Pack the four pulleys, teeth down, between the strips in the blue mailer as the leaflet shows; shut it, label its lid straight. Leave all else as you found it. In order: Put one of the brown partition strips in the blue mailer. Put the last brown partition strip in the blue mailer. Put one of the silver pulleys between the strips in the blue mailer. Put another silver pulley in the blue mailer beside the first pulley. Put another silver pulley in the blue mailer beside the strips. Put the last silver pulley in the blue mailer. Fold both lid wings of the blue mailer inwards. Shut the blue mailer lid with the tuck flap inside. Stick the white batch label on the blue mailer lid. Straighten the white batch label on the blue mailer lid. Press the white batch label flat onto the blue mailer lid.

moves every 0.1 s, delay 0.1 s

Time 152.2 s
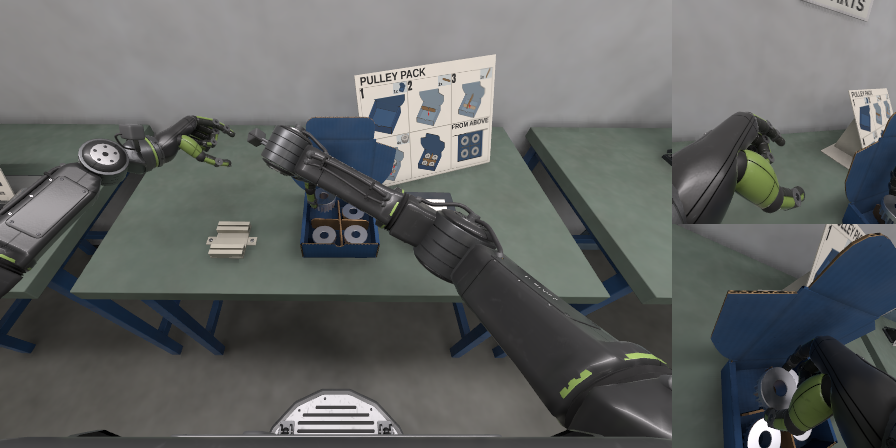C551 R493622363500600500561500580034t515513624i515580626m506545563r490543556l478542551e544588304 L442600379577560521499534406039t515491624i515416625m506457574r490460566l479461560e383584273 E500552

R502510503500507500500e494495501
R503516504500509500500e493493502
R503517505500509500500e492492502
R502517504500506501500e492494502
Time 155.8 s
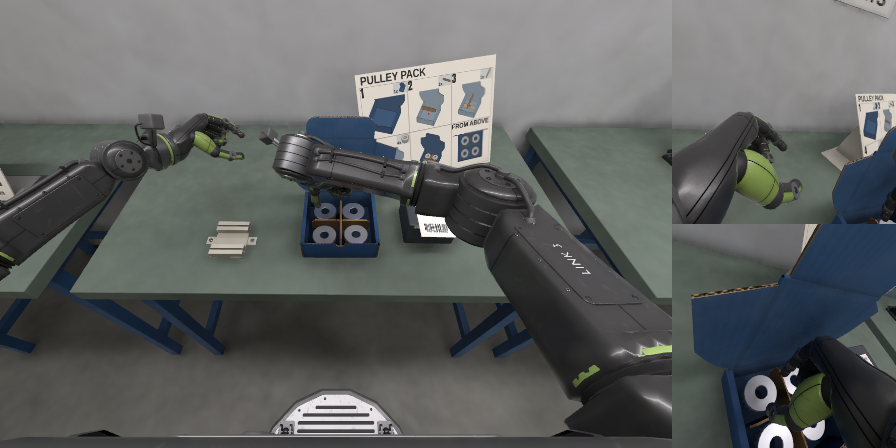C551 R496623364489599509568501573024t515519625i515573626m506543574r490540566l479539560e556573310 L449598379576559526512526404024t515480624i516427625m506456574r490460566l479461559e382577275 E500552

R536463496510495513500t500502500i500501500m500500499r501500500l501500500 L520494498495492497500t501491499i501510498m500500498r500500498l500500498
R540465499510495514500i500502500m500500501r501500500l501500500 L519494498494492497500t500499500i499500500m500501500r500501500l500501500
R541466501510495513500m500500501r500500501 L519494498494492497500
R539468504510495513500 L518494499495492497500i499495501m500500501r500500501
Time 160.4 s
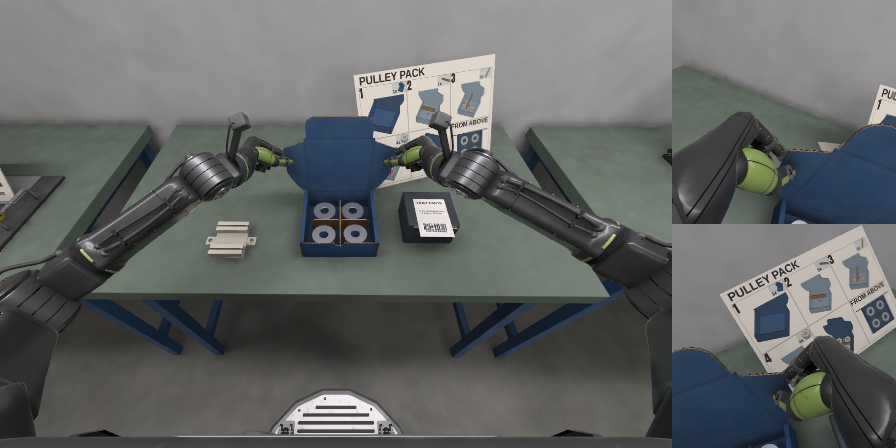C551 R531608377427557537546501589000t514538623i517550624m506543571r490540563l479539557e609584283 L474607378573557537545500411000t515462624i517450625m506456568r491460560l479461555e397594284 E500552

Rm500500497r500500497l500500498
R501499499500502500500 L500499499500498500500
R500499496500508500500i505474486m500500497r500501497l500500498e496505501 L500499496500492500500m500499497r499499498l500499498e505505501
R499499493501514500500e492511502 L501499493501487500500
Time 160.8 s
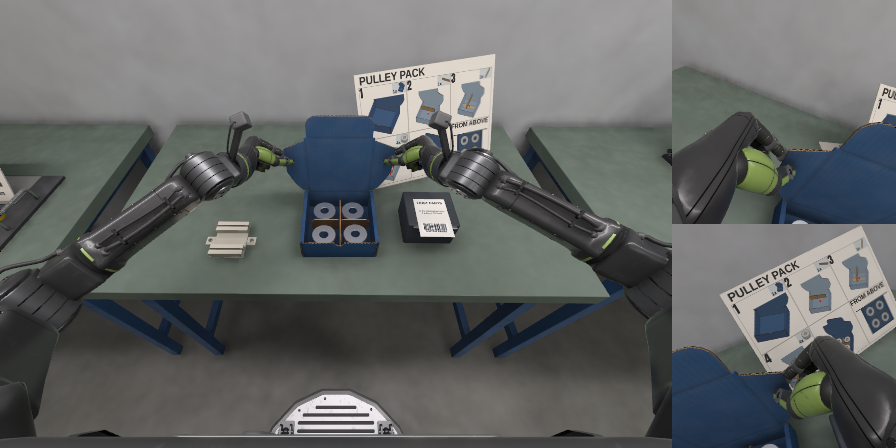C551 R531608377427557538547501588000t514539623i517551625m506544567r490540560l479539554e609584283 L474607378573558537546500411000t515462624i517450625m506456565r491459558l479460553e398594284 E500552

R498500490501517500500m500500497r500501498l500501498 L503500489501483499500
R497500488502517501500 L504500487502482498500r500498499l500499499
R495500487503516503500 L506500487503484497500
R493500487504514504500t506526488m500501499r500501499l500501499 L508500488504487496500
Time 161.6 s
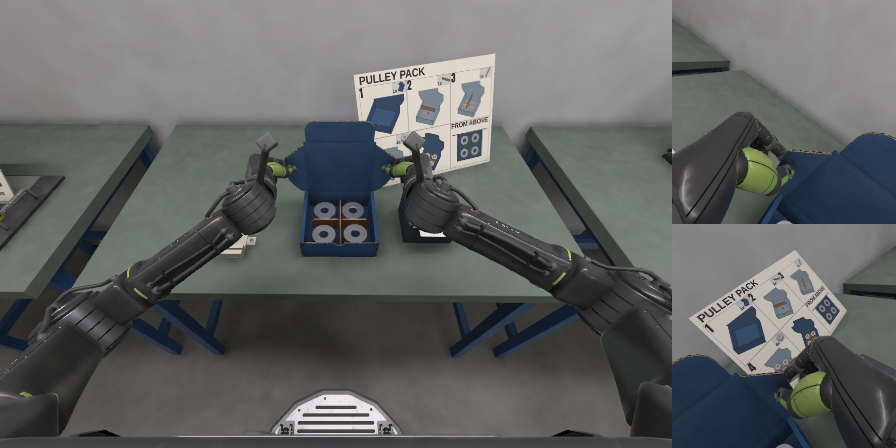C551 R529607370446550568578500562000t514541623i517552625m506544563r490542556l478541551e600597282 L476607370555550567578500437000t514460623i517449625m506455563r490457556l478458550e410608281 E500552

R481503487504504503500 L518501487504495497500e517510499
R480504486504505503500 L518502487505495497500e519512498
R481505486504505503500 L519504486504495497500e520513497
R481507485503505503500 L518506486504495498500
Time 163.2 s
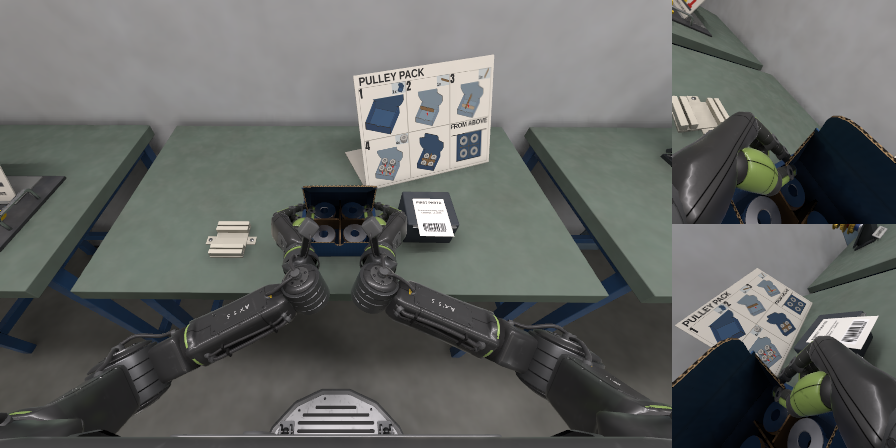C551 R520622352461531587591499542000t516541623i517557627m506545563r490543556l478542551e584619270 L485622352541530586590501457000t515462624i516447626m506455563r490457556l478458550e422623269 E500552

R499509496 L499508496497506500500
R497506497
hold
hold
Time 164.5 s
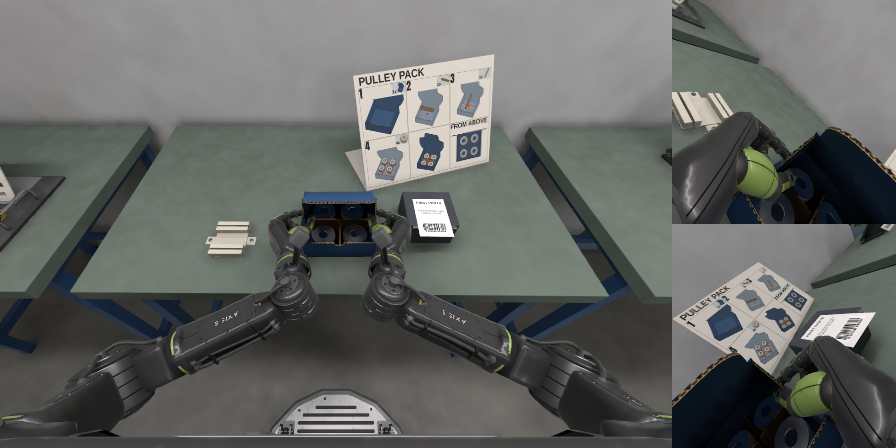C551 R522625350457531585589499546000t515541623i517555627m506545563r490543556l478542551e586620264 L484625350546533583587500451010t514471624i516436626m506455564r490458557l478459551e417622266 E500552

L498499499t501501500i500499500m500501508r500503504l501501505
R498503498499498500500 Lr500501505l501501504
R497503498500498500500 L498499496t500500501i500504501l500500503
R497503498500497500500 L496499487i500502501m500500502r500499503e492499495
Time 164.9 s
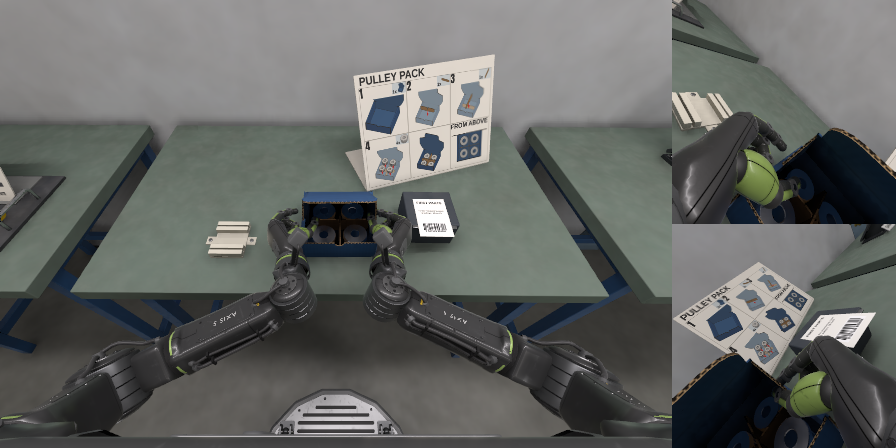C551 R522625350457531585589498546000t516540624i517555626m506545563r490543556l478542551e587620264 L484625350546533582587500451022t515478624i515426625m506457572r490461563l479461557e417622266 E500552

R497503498500497500500 L493500479500501501500l500500501e487499491
R497503498500498500500 L490499478499503503500r500500501e483497488
R497502498500498500500 L485498482498505505500e476492490
R497502499500498500500 L478496489497508508500l500500501e466482494
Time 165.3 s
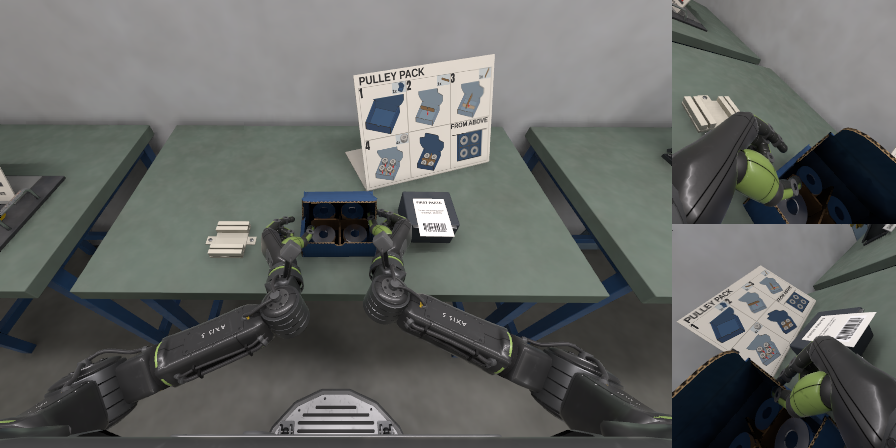C551 R522625350457528586589497546000t517540624i517555626m506545563r490543556l478542551e587621264 L481625343547534581586501449021t515479625i515427626m506457574r490460566l479461559e412621262 E500552

R497502499500497500500 L475492495496511511500e461475498
R497502499500497501500 L479481498495512512500e463470503
R497502499501498501500e498503493 L486472499495512512500e470469509
R497502499501498500500e496506490 L496464500495512511500e479471516
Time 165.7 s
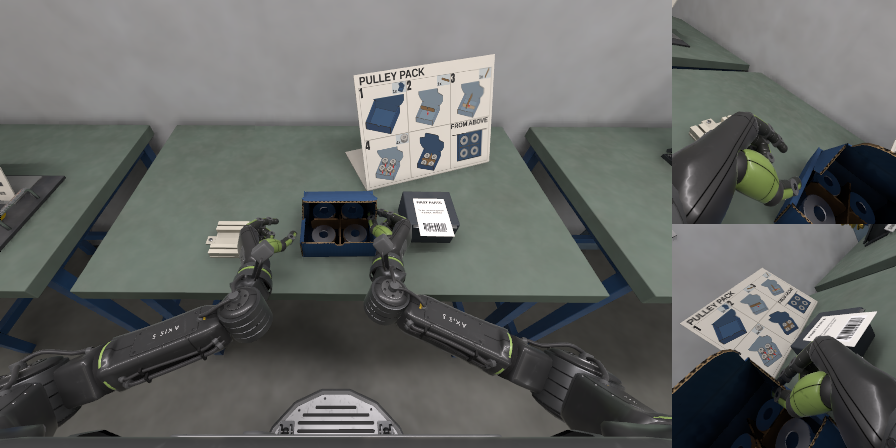C551 R522625351456526586589496546000t517540624i517555626m506545563r490543556l478542551e587621263 L472622340553546572577510437021t515479625i515427626m506457574r490460566l478461560e397611262 E500552

R498502499501498500500e498505492 L503460502495512511500e489475523
R498502499501498500500 L508457503495512512500e495476528
R498502499501498500500 L511459503495512512500e500476530
R498502499501498500500 L513464504495512511500e503477530
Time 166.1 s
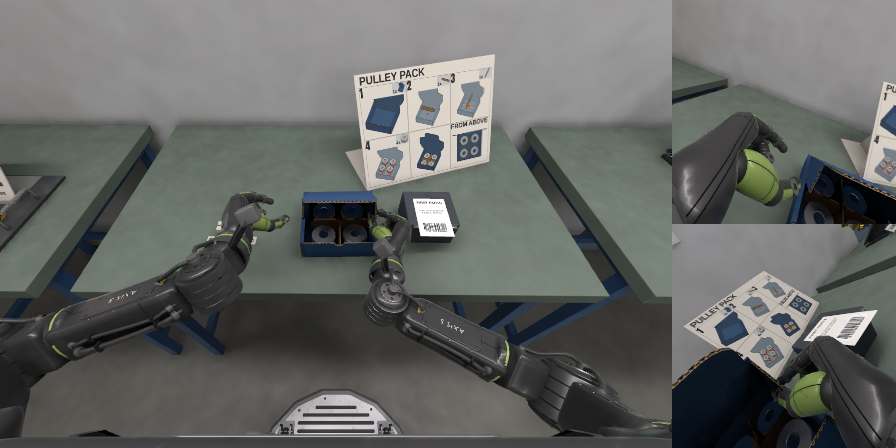C551 R522625351456523587589494546000t517540624i517555626m506545563r490543556l478542551e586623260 L472606340555560558562517423021t515479625i515427626m506457574r490460566l478461560e391600271 E500552

R498501499501498500500 L515470505495512511500e507478530
R498501499501498500500t506525488i506469484 L518476506495512512500e511480530
R498501499501498500500 L521482507496512512500e516481529
R498501499501498500500 L525489508496512512500
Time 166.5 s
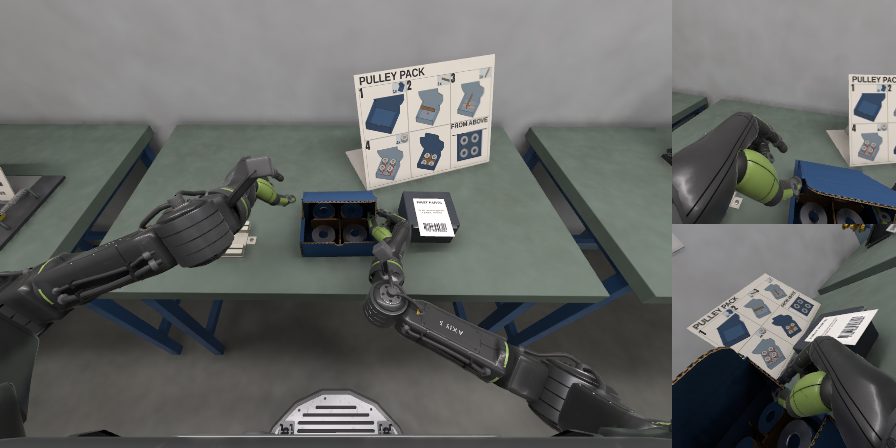C551 R522625351456521588589493546000t517540624i517554626m506545563r490543556l478542551e586623260 L478594342552573543544521412021t515479625i515427626m506457574r490460566l478461560e394590284 E500552

R498501499502498500500 L529494508496512512500
L532498509496512512500
R499501499502499500500 L535501509496511512500
L537503510496511512500
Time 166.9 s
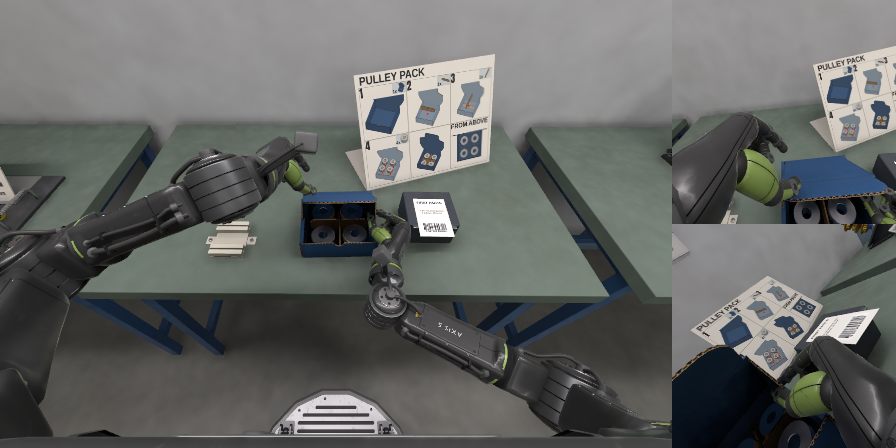C551 R522625351456518588588491546000t518540624i516554626m506545563r490543556l478542551e586623260 L490592345544585530523522405021t515479625i515427626m506457574r490460566l478461560e404585296 E500552

R498500499502498500500 L536504509496511512500e533486523
L532502507497510511500
R499500499501499501500t504524489 L524499505498508508500
R499500499501499501500 L511498502
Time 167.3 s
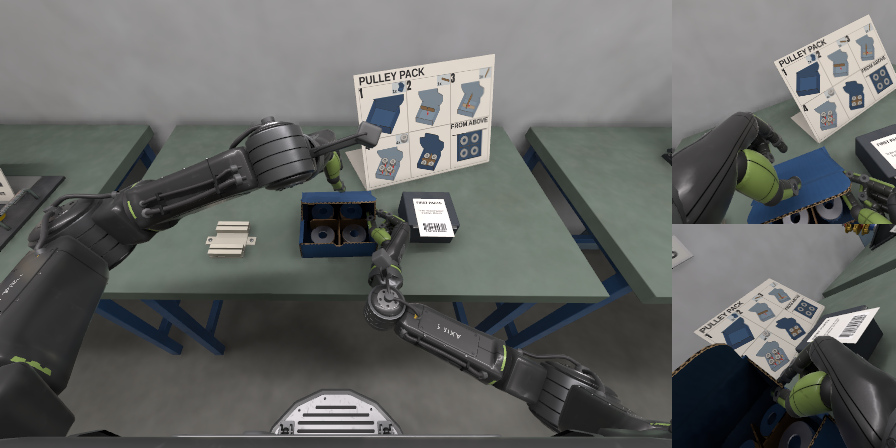C551 R521625350456516588588490546000t518540624i516554626m506545563r490543556l478542551e585623259 L505594349532593519504519402021t515479625i515427626m506457574r490460566l478461560e418580305 E500552

L501499499500501501500
hold
L499499499
hold
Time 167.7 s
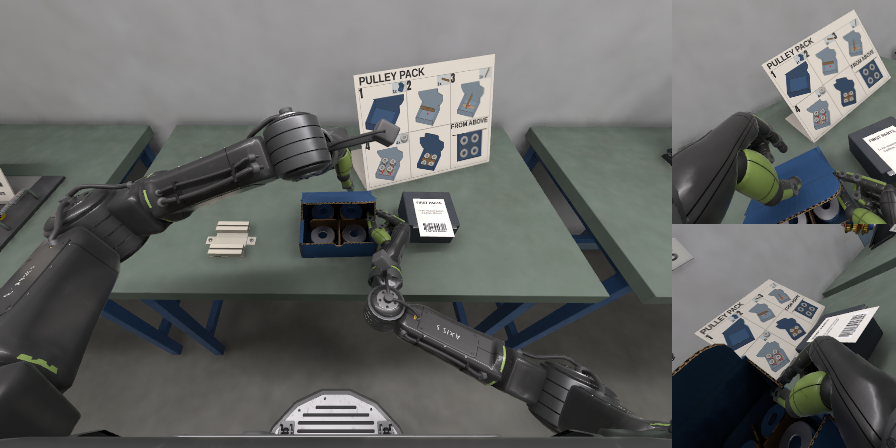C551 R522625350456514588588490546000t518540624i516554626m506545563r490543556l478542551e585623259 L508594349529594517499518402021t515479625i515427626m506457574r490460566l478461560e421578307 E500552

hold
L499499500
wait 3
L499506497500499500500
L498513495500498500500
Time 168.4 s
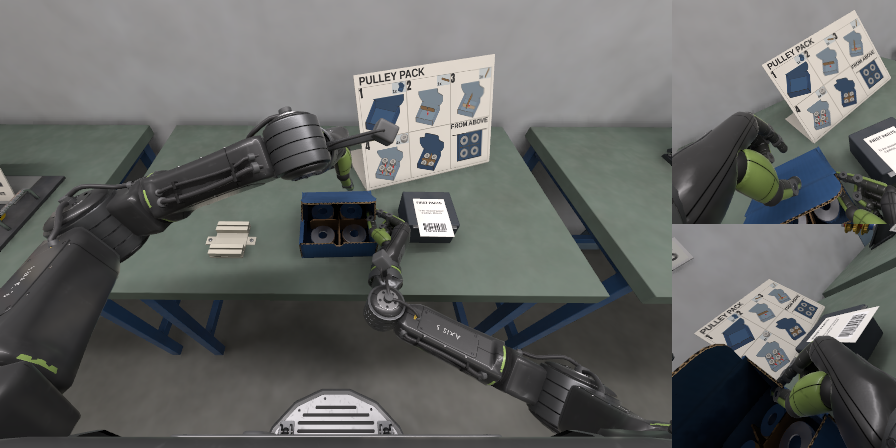C551 R522625350456514588588490546000t518540624i516554626m506545563r490543556l478542551e585623259 L508594350529594517499518402021t515479625i515427626m506457574r490460566l478461560e421578307 E500552

L498515493500498500500
Rt503525489 L499513491
L500513490500499500500
L500514490
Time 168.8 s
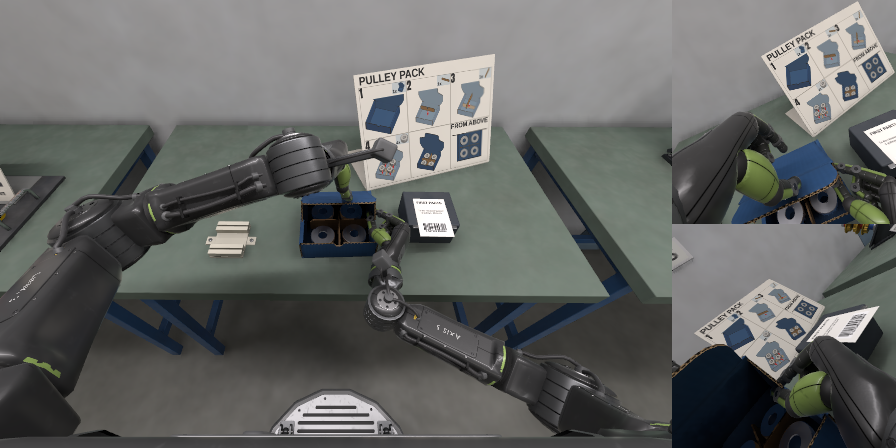C551 R522625350456515588588490546000t518540624i516554626m506545563r490543556l478542551e585623259 L507600347529594517502518402021t515478625i515427626m506457574r490460566l478461560e421582305 E500552

R499497500 L500516491502500500500
L499518493505500500500t499505500
L499518495509500501500t499507501e495510493
L500516497512500501500t498508501
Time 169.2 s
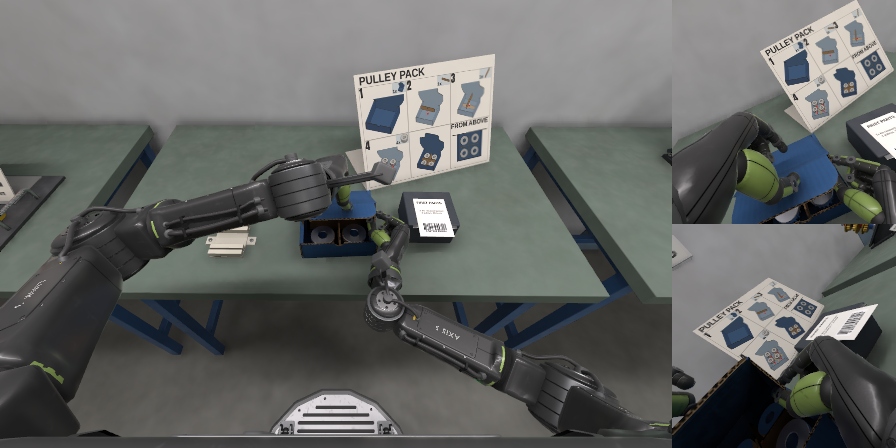C551 R521626350456515588588490546000t516540624i516554626m506545563r490543556l478542551e585623259 L507605344529593521502521402017t517474624i515427626m506457574r490460566l478461560e420586303 E500552

R500495499500499500500 L500513498515500501500t498508501
R500496498 L500511499517500501500t497509501
L499509500517500501500
L499507501515500501500
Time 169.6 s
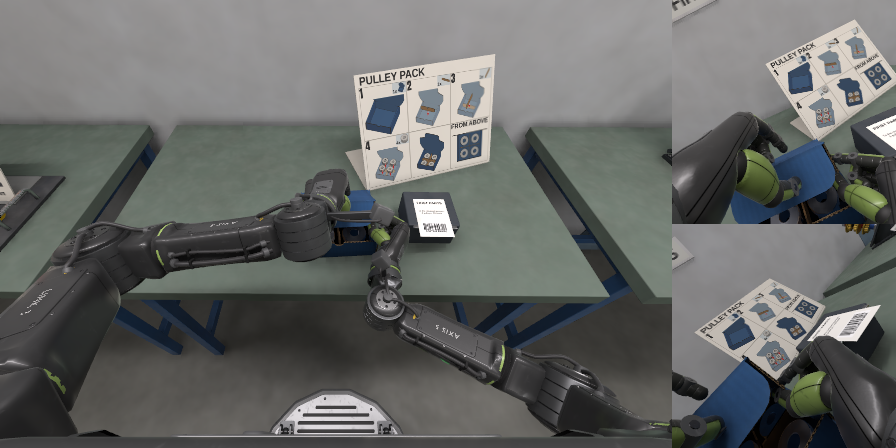C551 R521625351456514588588490546000t516540624i516554626m506545563r490543556l478542551e585623259 L507609344529587539502541409023t516480624i515427626m506457574r490460566l478461560e418591300 E500552

L499504500509500501500
L499502500t498500500
Lt499499500
Lt499498500
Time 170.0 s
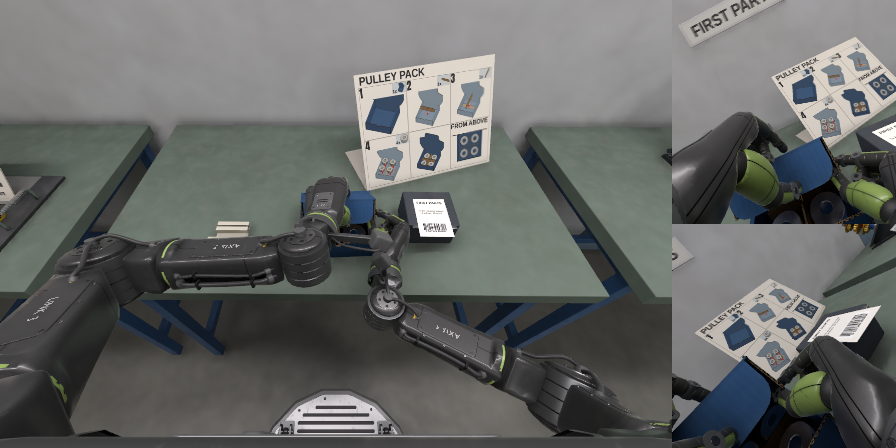C551 R521625351456514588588490546000t517540624i516554626m506545563r490543556l478542551e585623259 L507611345528581551501552415026t515483624i515427626m506457574r490460566l478461560e417594298 E500552

Rt504519492i505477489 Lt499497500
Rt501507498i501492497 Lt499496500
Rt500499500i500501500 Lt499496500
R500500498t500497500i500503500 Lt499496500
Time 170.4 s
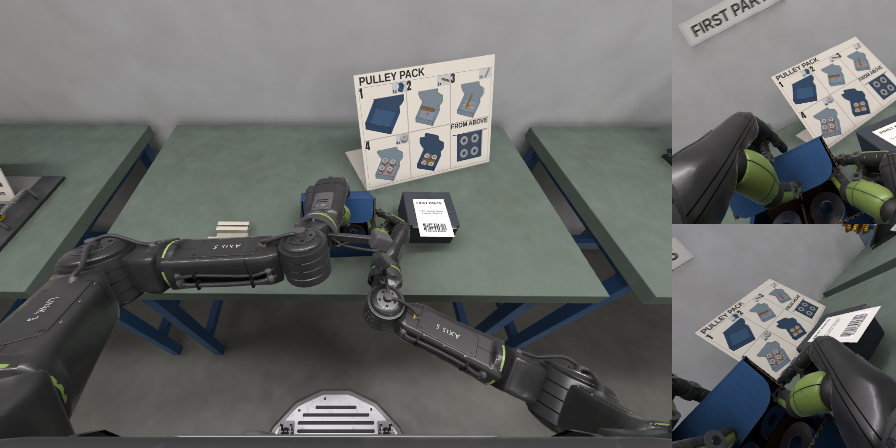C551 R521625351456514588588490546000t517539624i516554626m506545563r490543556l478542551e585623259 L507611345528582551501552415024t515482625i515427626m506457574r490460566l478461560e417594298 E500552

Rt500495500i500504500 Lt499496500
Rt499482500i499517498m500500502r500498503l501498503
Rt499473500i499528498m500499507r500499503l500499503 Lt499496500
Rt499479500i499523499m500499505r500498507l500499504
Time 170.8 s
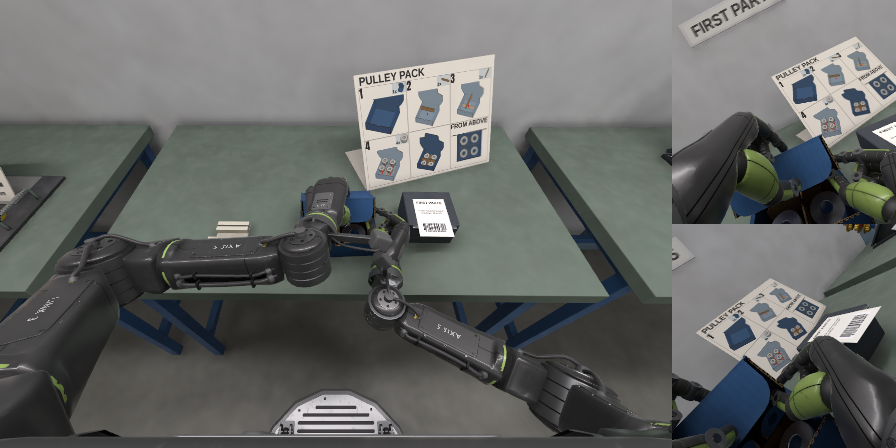C551 R521625351455514588588490547005t517533624i516561626m506545563r490543557l478542552e586623259 L507611345528582551501552415023t515480625i515427626m506457574r490460566l478461560e417594298 E500552

Rt499488500i500512500m500500506r500500504l500499502 Lt499496499
Rm500500505r500500504l501498504
Ri500499500m500500505r500500502
Ri500499500r500500502l501500504
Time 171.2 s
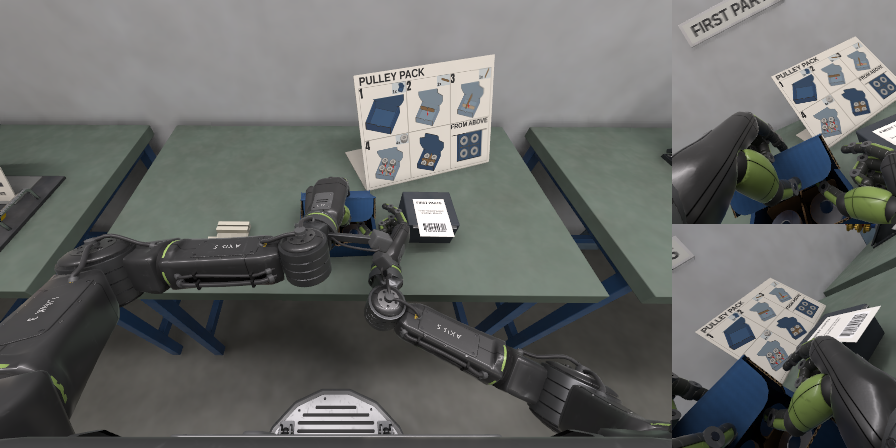C551 R521625351455515588588490547037t515512624i515583625m506544571r490541563l478540556e586623259 L507611345528582551501552415022t515479625i515427626m506457574r490460566l478461560e417594298 E500552

Rr500500502l501500502
hold
Rr500499501
Lt498497499
hold
Li500501499
R500499497
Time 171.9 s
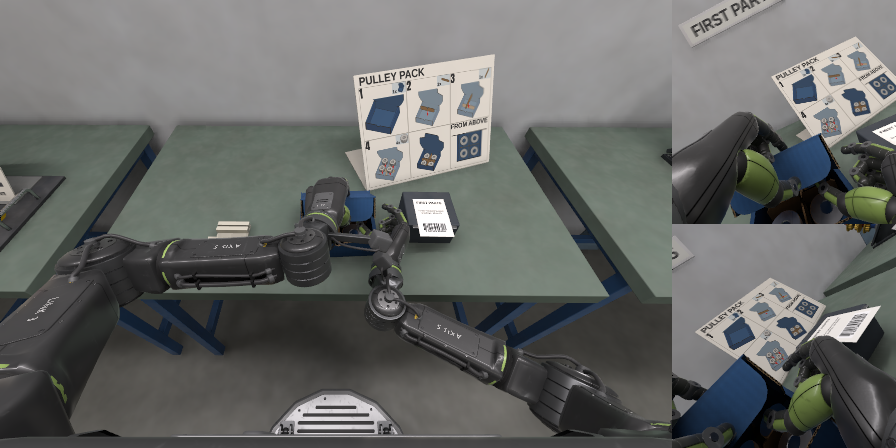C551 R521625351455515588588490547037t515511624i515582625m506544574r490540566l479539559e586623259 L507611345528582551501552415022t515479624i515427626m506457574r490460566l478461560e417594298 E500552

R503499489
R506499480 Lt499497500
R508498478500497498500 Lt500493499i500506499m500500499r500500499l501500499
R510496481499494495500 Lm500500497r500500497l501500498
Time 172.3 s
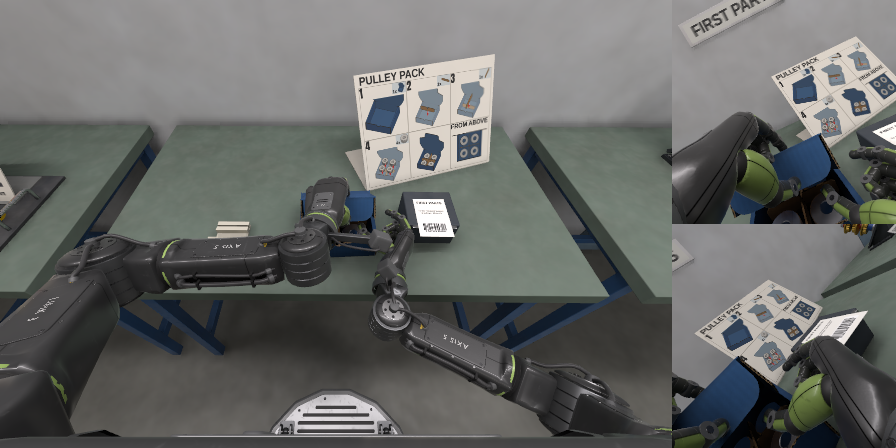C551 R523625345454515588588490547037t515511624i515582625m506544574r490540566l479539559e588623256 L507611345528582551501552415021t515479624i515427625m506457574r490460566l478461560e417594298 E500552

R514494488498490493500e535480497 Ll501500497
R516492495497486491500 Li501506499m500500497r500500497
R515488498496485489500 Lt500494499m500500497l500499498
R511485497495486489500 Lr500499498l500499498
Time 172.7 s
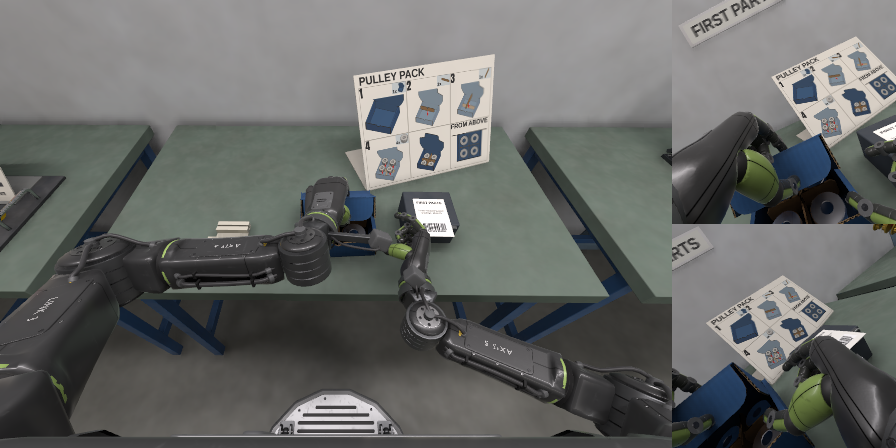C551 R529623341443525578577482562037t515511624i515582625m506544574r490540566l479539559e602615254 L507611346528581551501553415019t515477624i515429625m506457571r490460563l479461557e417594298 E500552

R505483498494487489500 Lm500500497r500499498
R501482501493488488500 Lr500499498l500499498
R498484506492488488500 Lt500496500i500504500m500499498r500499498l500499498
R496486511492488489500 Lt500498500i500503500
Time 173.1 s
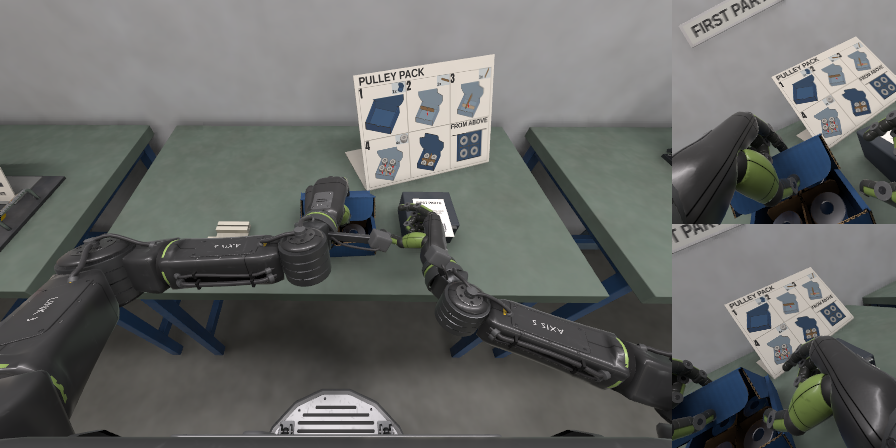C551 R531617341435542563560477577037t515511624i515582625m506544574r490540566l479539559e614602256 L507611346528581551501553415018t515476624i515429625m506457567r490459560l479460555e417594298 E500552

R496490515492488489500 Lt500499500i500502500
R498493518492487489500 Li500501500m500500501r499500501l500501501
R500495520492487489500 Lt500501500m500500502r499500502l500501502
R501496522492487490500e504468523 Lm500501503
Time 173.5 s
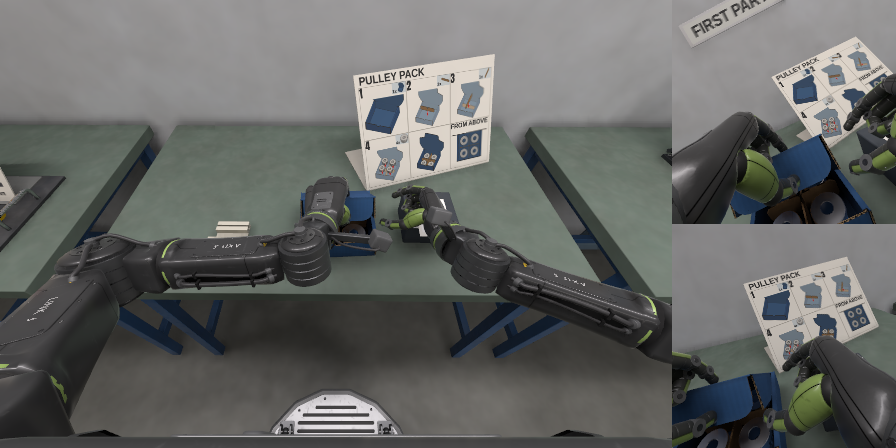C551 R529615347433560544540479589037t515511624i515582625m506544574r490540566l479539559e618591264 L507611345528581551501553415019t515476624i515429625m506456567r490459560l479460554e417594298 E500552

R501499523493486490500 Li501500500m500500503r500501502l501500502
R502500523493485491500 Lm500500503r500501502
R501503522494485492500 Ll500500502
R500504521495485492500 Lr500500502
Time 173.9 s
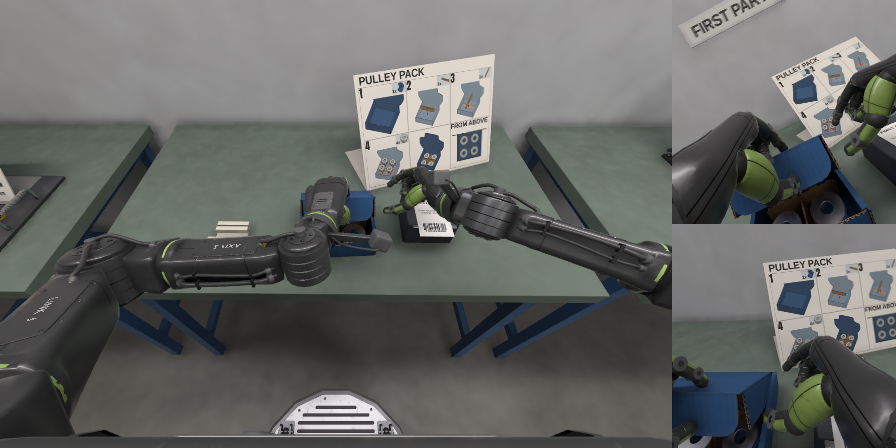C551 R530616356435573523517485597037t515511624i515582625m506544574r490540566l479539559e619578274 L507611345528582551501553415019t515477624i516428625m506456571r490460563l479460556e417594298 E500552

R498507519496484492500 Li499500500m500500501l500501501
R497508519497483493500
R496509517498485493500
R495509515499486494500e482488521 Lm500500501
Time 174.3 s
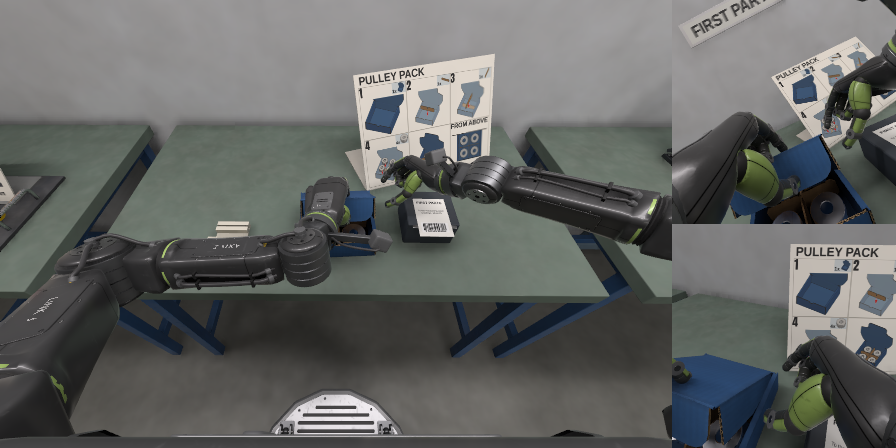C551 R530620364441581503491490599037t515511624i515582625m506544574r490540566l479539559e614566284 L507611345528582551501553415020t515477624i515428625m506456572r490460564l479461558e417594298 E500552

R493512513499485494500e480504519
R491515513499484493500 Ll500500501
R489517513500483493500
R488518513500482493500
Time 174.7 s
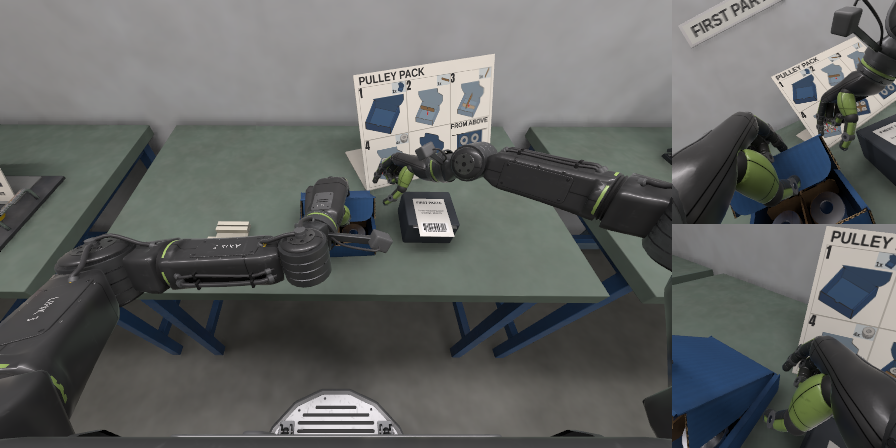C551 R527626370450586489468494595037t515511624i515582625m506544574r490540566l479539559e606566293 L507611345528582551501553415020t515477624i515428625m506456573r490460564l478461558e417594298 E500552

R489519512500483493500
R489518511500484493500
R492515505500487495500
R495511497500492497500
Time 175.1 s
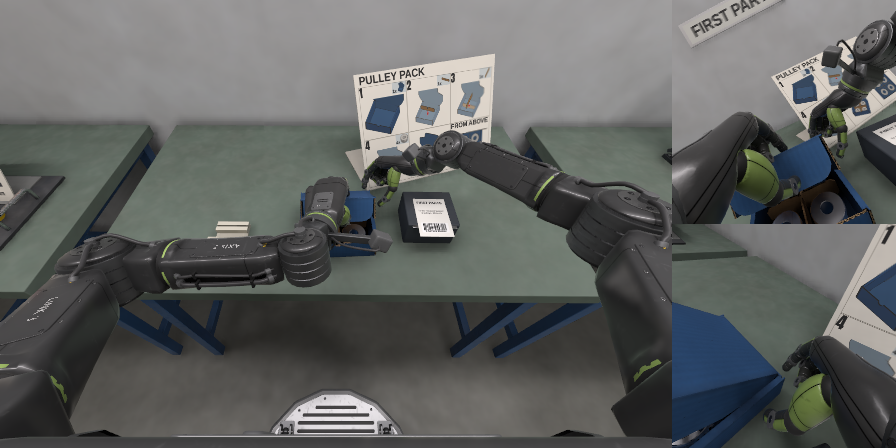C551 R523635375462590477445499584037t515511624i515582625m506544574r490540566l479539559e592575300 L507611345528582551501553415020t515478624i515428625m506456573r490459564l478461559e417594298 E500552

R499506494501497498500
Lt499501500m500500502r500500502l501500501
R500499498500500499500
Lt499502500
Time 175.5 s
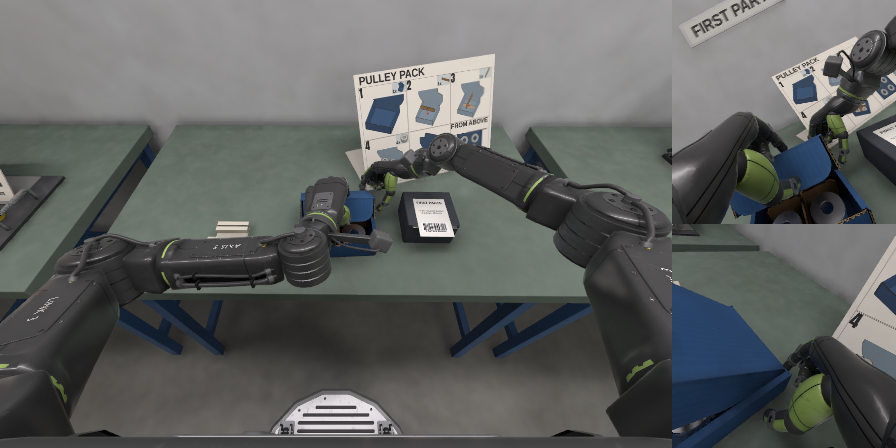C551 R523637374466591475441500581037t515511624i515582625m506544574r490540566l479539559e589576301 L507611345528581551501553415020t515478624i515428625m507457573r490460565l479461559e417594298 E500552

hold
hold
R499499497 L500501501496499499500e501496503
R499500495 L499504503492498499500
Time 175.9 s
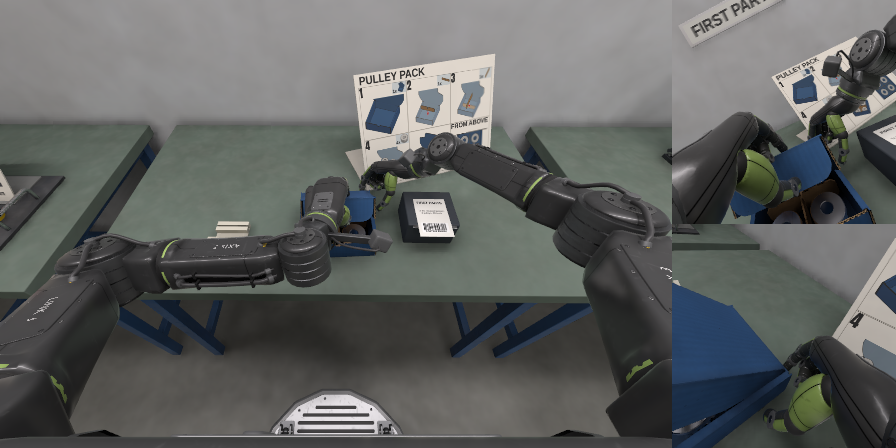C551 R523637373466591475441500581037t515511624i515582625m506544574r490540566l479539559e589576301 L507611345528582550502552414022t515479624i515428625m507457574r490459566l479461560e417594298 E500552

R499500495 L499509503
R499500496 L500514500502500500500
R500499497 L500517498506500501500t499499500
R500499496 L499519498507500501500
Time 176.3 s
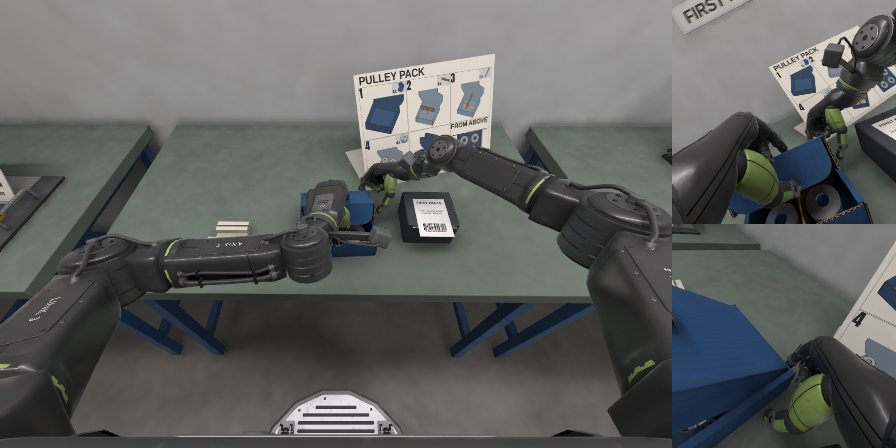C551 R523638372466591475441500581037t515511624i515583625m506544574r490540566l479539559e590576301 L507615346528583548503549413023t515481624i515428625m507457573r490459566l479461560e418594298 E500552

L499520498510499500500t499497500e500512491
Ri501496501 L499519495514500501500m499499503
Ri502494501 L500516494512500501500t500495500
Ri502493501 L500512495508500500500t501495500
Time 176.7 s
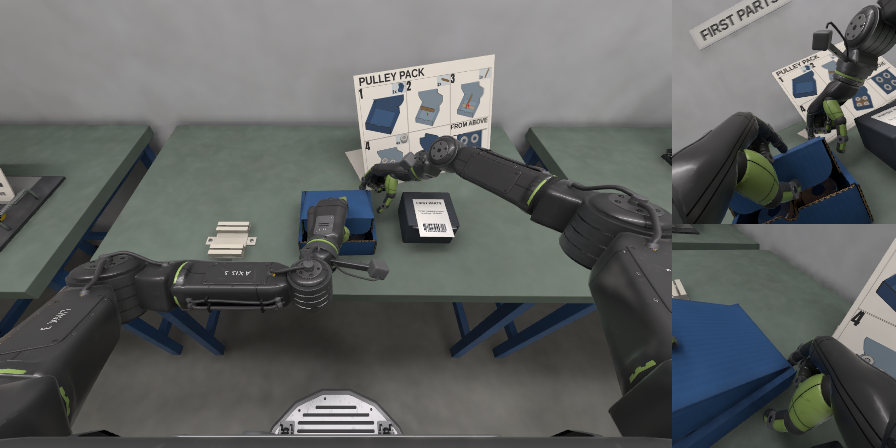C551 R523638372466591475442500581039t515511624i514586625m506544574r490540566l479539559e591576301 L507623344526576560503562421024t514481624i515428625m506457572r490459566l479461560e418600294 E500552

Ri502493500 L500509496505500500500t501495500m500499504
Ri502492500 L500508496504501500500t501495500
Ri502492500 L501505498t501495500
Ri502492500 L501502499t501494499i500501500
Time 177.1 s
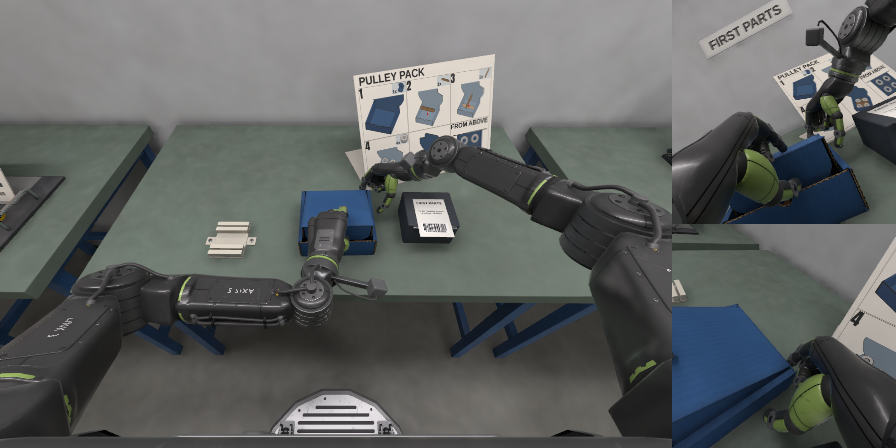C551 R523638372466591476442500581038t515511624i514585625m506544574r490540566l479539559e591576300 L507626342527571565502567426023t514480625i515427625m506456574r490459566l479461560e418603291 E500552

Ri502491500 L500501500501500500500
hold
Ri503490500 Li500502500m500500502
Lt501499500i500499500
R498500500500500500500i503489500 L499499500494501499500t501504500i500495500
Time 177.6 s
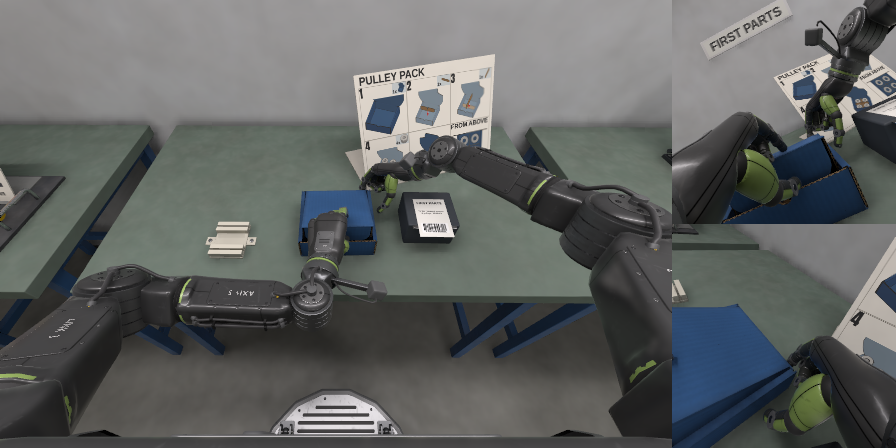C551 R523638372466591476442500581038t515511624i514585625m506544574r490540566l479539559e591576300 L507627342526571565502567426023t515479625i515426626m506456574r490459566l479461560e418604291 E500552

R499499504500501500500 L499497498486502499500t501505500i500494500e494490507
R499498505i502490499 L499497496483502499500t501506500i500494500m499500502
R500495505 L499500495485501499500t501506500i500498500
R501490504500502502500i500497500 L500505495t500503500
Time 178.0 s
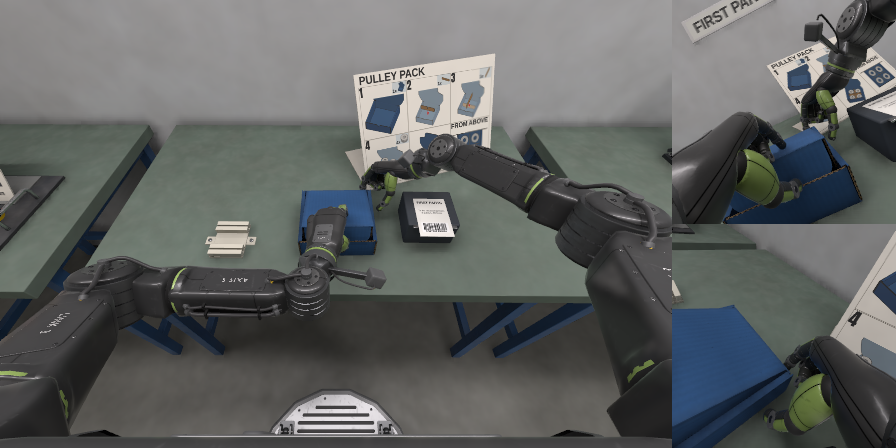C551 R523638374466591476443500582034t515511624i517577625m506544574r490540566l479539559e589576301 L507626341528580552501554416029t516483625i515420626m506456576r490459566l479461560e416600293 E500552

R503486501499505503500i499503500 L500509496500500500500i500503500m500501500
R505484500499506504500i498507501e509492498 L500512496503500500500t499500500m500500499
R505484500499505504500i498507500 L500512495504500500500i500504500m501500498
R505484500499505504500i499505500 L500512496504500500500i500505500
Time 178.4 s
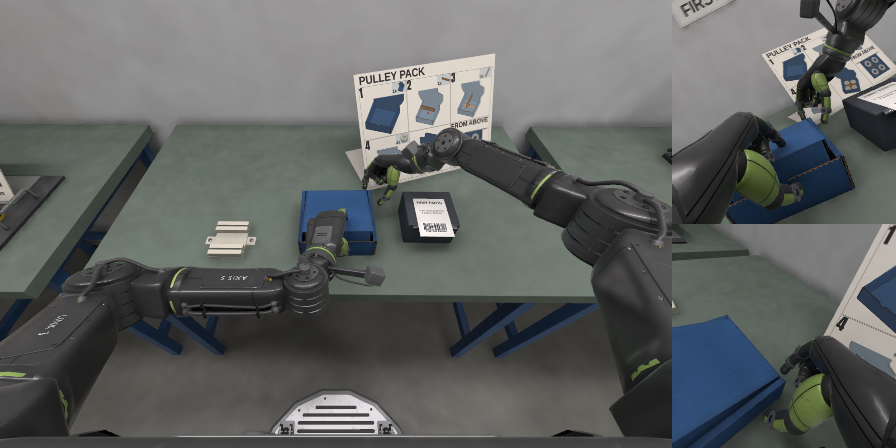C551 R524633375461589477447499585034t515511624i516577625m506544574r490540566l479539559e591574301 L507630339528583549502551414033t516486625i515418626m505457576r490459566l479461560e416602291 E500552

R504484500500506503500 L500512497503501500500i500505499
R505484500500506503500 L500511498503501500500i500505499
R504485499499505504500 L499510498i501505499e501502499
R502489499499504503500 L500507498501500500500
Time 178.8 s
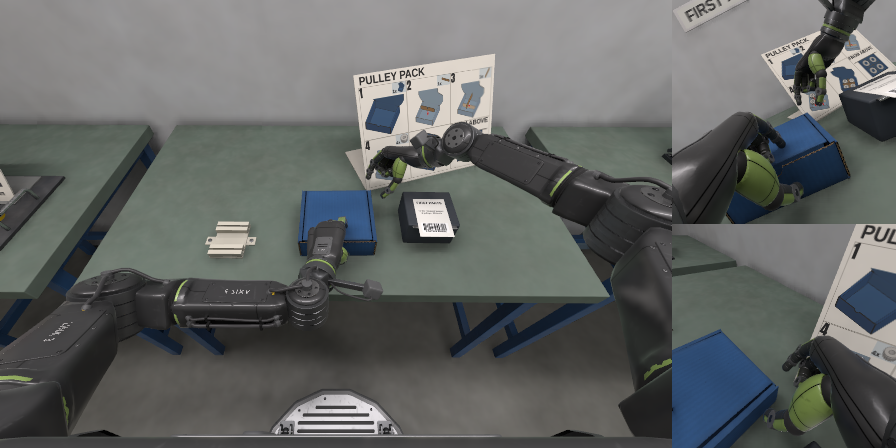C551 R526627376455587480455497589036t515511624i515582625m506544574r490540566l479539559e596571299 L507635339529580553501555416032t515486624i515420625m506456575r490459566l479461560e416605289 E500552

Li500505500
Li500505500
Li500506500
R500499499t500504500i500496500 L500499499500500500500t500497500i500503500
R508498499502502502500t500513500i500488500 L500489497502501500500t500495499i500506500
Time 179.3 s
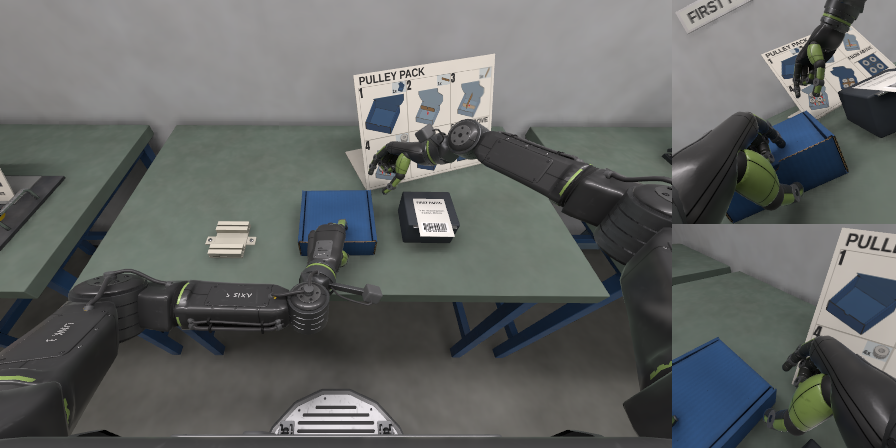C551 R527624376452585481458497591036t515511624i515582625m506544574r490540566l479539559e598570298 L507636339529579554501556417033t515486624i515420625m506456575r490459566l479461560e416605289 E500552

R518497499504505505500i500488500 L500476494504502499500t501493499i501508500m500500498r500500498l500500498
R527496498505507508500t500511500i500488500 L511471492507503498500t501492499i501508499m500500497r500500497
R531496498505508509500t500510500i500490500 L525475490510503497500t500492499i501508499m500500497r500500497l500500498e517502507
R533497498506509510500t500504499i500495499 L538487490511504497500t500499500i500502500m500500501r500500501l500500501e531507507
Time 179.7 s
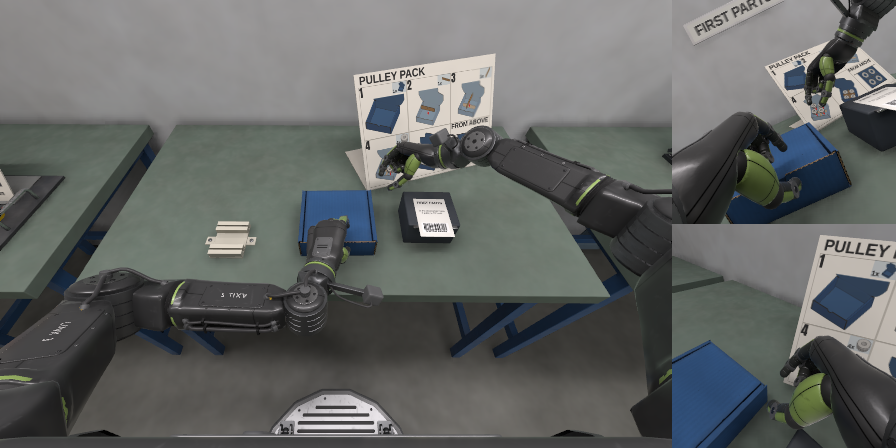C551 R533623376445583488465490593018t515524625i515570625m506544574r490540566l479539559e604573293 L509628337531576558500561421022t516479624i516427625m506456573r490459564l479461558e417604289 E500552

R532496499506509510500t500501500i500498500 L546498492510504498500t499504501i499496501e540512504
R532497499506509509500t500504499i500495499 L549505491509504498500e544514501
R530496498506509509500t501515496i502486496m500500498r500500498l500501498 L549505491509503497500m500500501r500500501e545512498
R530496498506509510500t500501500i500499500m500500501r500500501l500501500 L549505491510503497500e545509496
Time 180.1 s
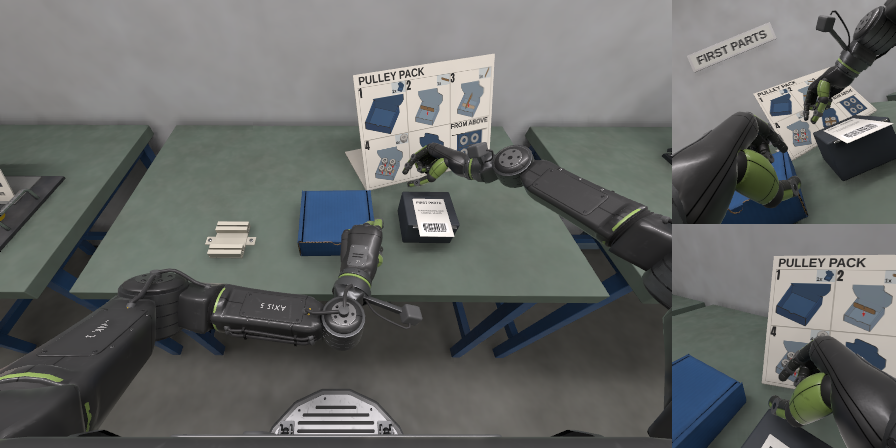C551 R547622377433574503480477595011t515528624i515564625m506544574r490540566l479539559e611578283 L527626334537565566498572430022t515479624i515427625m506456574r490460565l479461559e432609291 E500552

R529496499506509510500t501509498i501493498m500500499r500500499l500500499 L547504490509504497500t500501500e544506495
R526498499505507508500t500496502i499505502m500500501r500500501l500500501 L538504492507504498500e536505495
R519497499504506506500t501509498i501493498m500500498r500500498l500500499 L527502494505503498500e525506493
R510498499t499494502i499506502m500500501r500500501l500500501 L514501497503501499500e514505493
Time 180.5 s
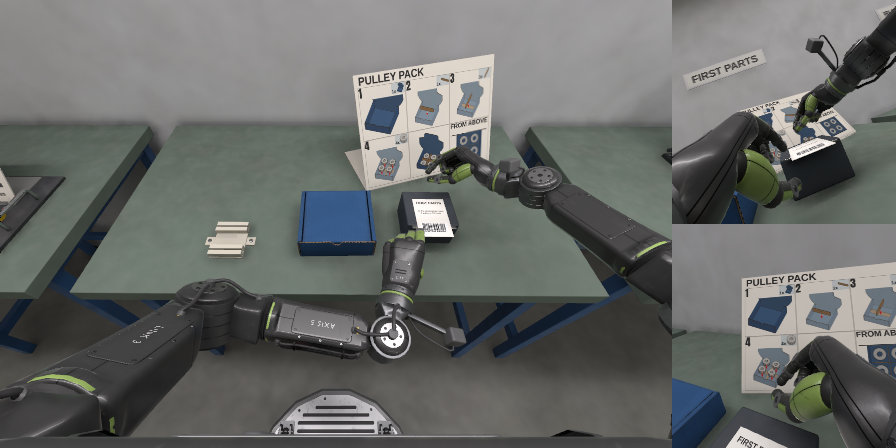C551 R559621377425563518496468595000t516537623i516556623m506544573r490540565l479539559e615585274 L547628330543555572498580440024t515480624i515426625m506457574r490460566l479461559e450612289 E500552

R502498499501501501500
hold
hold
Rt500499500
